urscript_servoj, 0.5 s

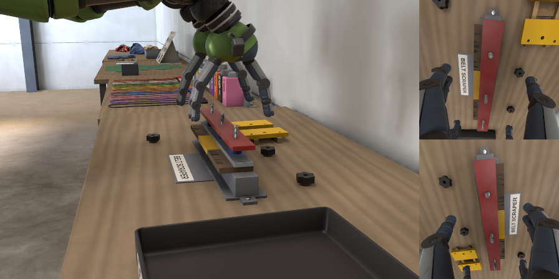R joints -17 -6 103 -13 -59 -160, 481 -118 129, 0 0 -100, -100 -1 0, 120, tips 0 -69 147, 12 67 148, -12 68 148. L joints -30 -1 98 -22 -62 -146, 480 37 129, 0 0 -100, 100 1 0, 126, tips 0 75 146, 12 -73 147, -12 -74 147. Torso joints 834. Base. Camera 307 -892 280, 16 95 -25, 98 -17 -1
servoj([-0.3020, -0.0993, 1.7917, -0.2201, -1.0283, -2.7957]) # right
rq_move(12) # right
set_thumb([0.000, -0.069, 0.147]) # right
set_index([0.012, 0.067, 0.148]) # right
set_middle([-0.012, 0.068, 0.148]) # right
servoj([-0.5162, -0.0161, 1.7041, -0.3786, -1.0886, -2.5422]) # left
rq_move(0) # left
set_thumb([0.000, 0.075, 0.146]) # left
set_index([0.012, -0.073, 0.147]) # left
set_middle([-0.012, -0.074, 0.147]) # left
set_torso([0.834])
set_base([0.000, 0.000, 0.0000])

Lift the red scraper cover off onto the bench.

servoj([-0.3023, -0.0988, 1.7636, -0.2240, -1.0015, -2.7883]) # right
rq_move(30) # right
set_thumb([0.000, -0.063, 0.145]) # right
set_index([0.012, 0.063, 0.147]) # right
set_middle([-0.012, 0.062, 0.147]) # right
servoj([-0.5157, -0.0158, 1.6792, -0.3832, -1.0656, -2.5324]) # left
rq_move(26) # left
set_thumb([0.000, 0.065, 0.145]) # left
set_index([0.012, -0.063, 0.147]) # left
set_middle([-0.012, -0.063, 0.147]) # left
